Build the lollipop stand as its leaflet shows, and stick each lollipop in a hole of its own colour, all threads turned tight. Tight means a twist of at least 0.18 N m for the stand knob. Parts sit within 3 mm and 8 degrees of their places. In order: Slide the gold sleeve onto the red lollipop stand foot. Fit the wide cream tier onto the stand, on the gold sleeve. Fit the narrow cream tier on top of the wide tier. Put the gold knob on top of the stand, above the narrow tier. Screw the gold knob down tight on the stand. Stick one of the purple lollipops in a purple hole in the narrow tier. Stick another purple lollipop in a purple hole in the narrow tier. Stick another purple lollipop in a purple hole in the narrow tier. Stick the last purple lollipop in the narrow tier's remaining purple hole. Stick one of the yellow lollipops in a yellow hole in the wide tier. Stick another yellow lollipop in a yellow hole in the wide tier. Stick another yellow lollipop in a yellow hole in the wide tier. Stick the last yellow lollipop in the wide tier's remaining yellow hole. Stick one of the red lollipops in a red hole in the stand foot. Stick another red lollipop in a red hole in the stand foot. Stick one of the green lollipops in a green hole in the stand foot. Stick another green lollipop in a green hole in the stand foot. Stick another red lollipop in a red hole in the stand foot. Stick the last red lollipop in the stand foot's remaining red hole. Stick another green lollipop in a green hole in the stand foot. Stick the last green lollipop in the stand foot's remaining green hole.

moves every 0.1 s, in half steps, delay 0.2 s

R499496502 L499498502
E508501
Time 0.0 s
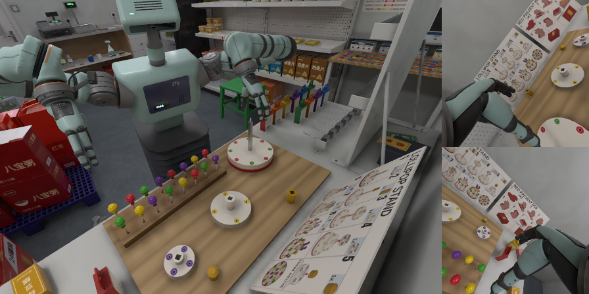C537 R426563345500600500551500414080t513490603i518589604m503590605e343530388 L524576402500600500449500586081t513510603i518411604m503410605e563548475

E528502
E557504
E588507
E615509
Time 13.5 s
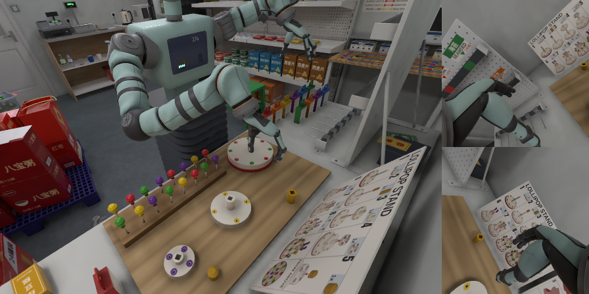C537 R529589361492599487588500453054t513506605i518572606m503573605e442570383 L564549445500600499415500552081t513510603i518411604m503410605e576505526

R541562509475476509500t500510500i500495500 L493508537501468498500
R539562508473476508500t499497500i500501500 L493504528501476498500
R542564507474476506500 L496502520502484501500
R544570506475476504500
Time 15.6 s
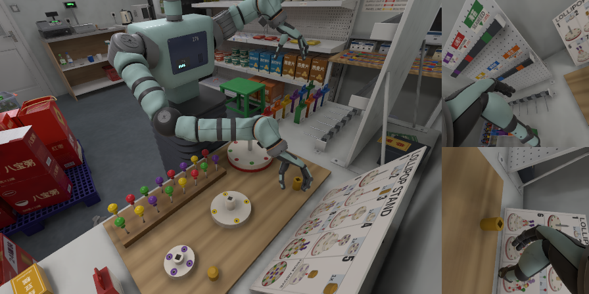C537 R551622364494585447599500489046t512510605i518569605m504569605e458576395 L563551454500600500404500528081t513510603i518411604m503410605e574500528

R522496547500470500500
R521500544498472499500
R517504535500478500500
R509502521500488500500
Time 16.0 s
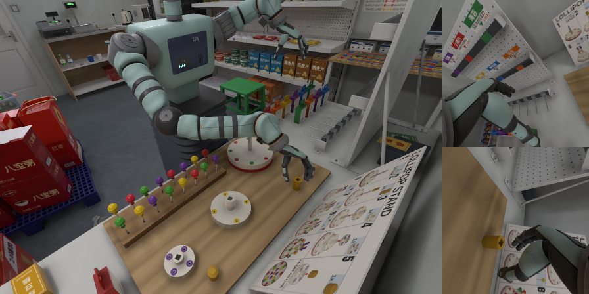C537 R557622374506585447599500511046t512510605i518569605m504569605e459575395 L563551454500600500404500528081t513510603i518411604m503410605e574500528

hold
hold
hold
R497510501503500499500t500505500i500495500m500495500
R497522501
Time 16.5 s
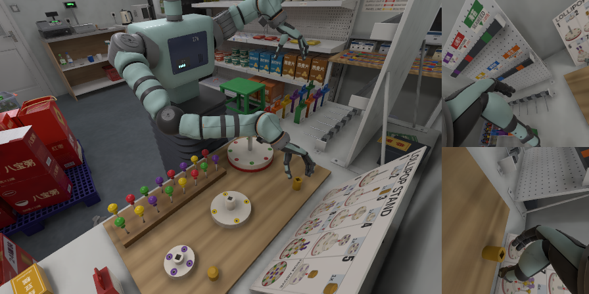C537 R558622376508585447599500514046t512510605i518569605m504569605e459575395 L563551454500600500404500528081t513510603i518411604m503410605e574500528

R497526501t500505500i500495500m500495500
R497526501t500504500i500495500m500495500
R499518502t500504500i500495500m500495500
R497510501t500504500i500495500m500495500
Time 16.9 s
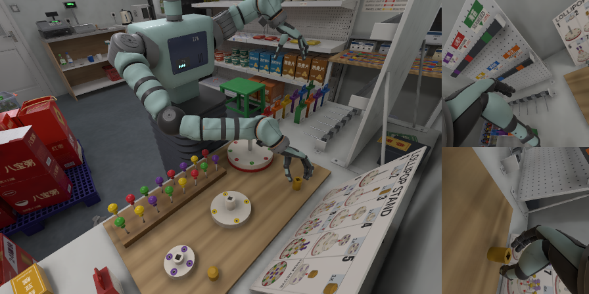C537 R559627376508585448599500514036t513515605i518564605m504564605e460577397 L563551454500600500404500528081t513510603i518411604m503410605e574500528

R497504501t500504500i500496500m500495500
Rt500504500i500495500m500495500
Rt500505500i500495500m500495500
Rt500500499i500501500m500495500
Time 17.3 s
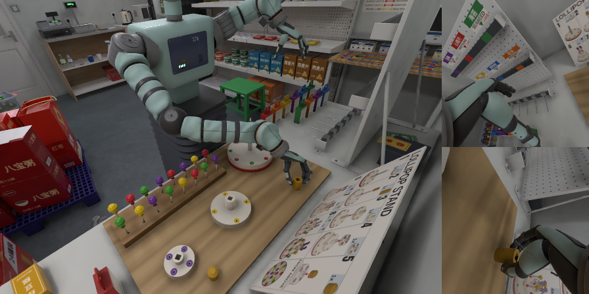C537 R559630376508585448599500514026t513519605i518558605m504558605e461577398 L563551454500600500404500528081t513510603i518411604m503410605e574500528

Rt500504499i500498499m500499499
R497494501t501512497i500493498m500497498
R494482503t502520495i500488497m500495498
R486466508500498500500t502521494i499487497m500494498
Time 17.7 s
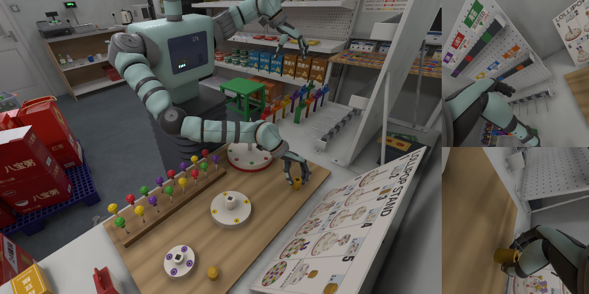C537 R559630376508585448599500514024t513519604i518557605m504555605e461577398 L563551454500600500404500528081t513510603i518411604m503410605e574500528

R475446520500492500500i499487496e470490467
R460430531500486500500i499486496m500493498
R454420538500482500500
R452414542500478500500
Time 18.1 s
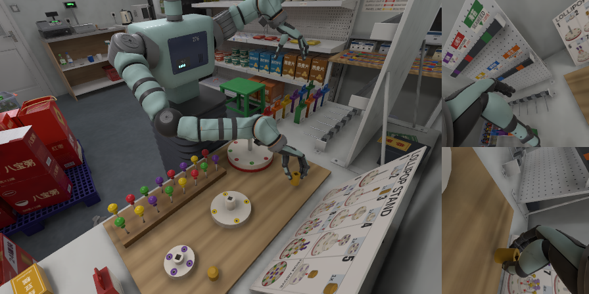C537 R555621379510585448598500518021t513522604i518556605m503555605e453576392 L563551454500600500404500528081t513510603i518411604m503410605e574500528

R450414545502476501500
R451416548502476501500
R450420553502474501500
R452424558502474501500
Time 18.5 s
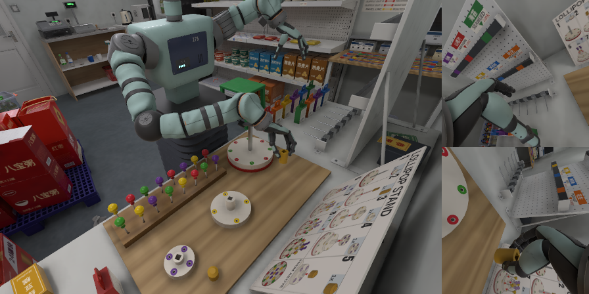C537 R545603389519585451594499535021t513521604i518556605m503554605e443571383 L563551454500600500404500528081t513510603i518411604m503410605e574500528

R451428564500474500500
R450436570500476500500
R448450577502478501500
R449464579501480503500
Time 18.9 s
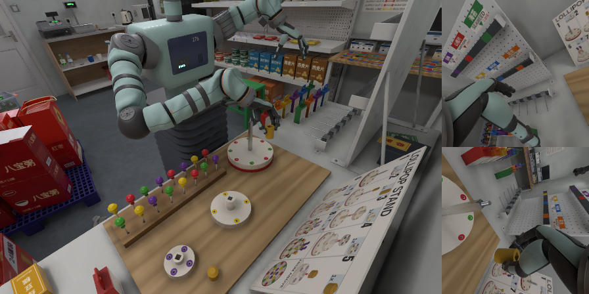C537 R534587402529584455585499552021t513521604i518556605m503554605e438564378 L563551454500600500404500528081t513510603i518411604m503410605e574500528

R456480567501484503500
R468492549502490501500
R482496529
hold
